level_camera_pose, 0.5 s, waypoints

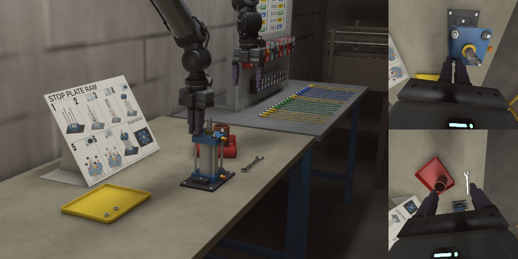R 187 309 1748, 0 100 0, 90 0 -45, 76. L 8 400 1458, 0 100 0, 82 0 -57, 12. Base. Camera 564, 0 26 96, 100 -1 0
R547577687500600500590500455076 L502600614500600500582500443012 B500500500

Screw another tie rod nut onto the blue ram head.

L502600614500600500482500402008
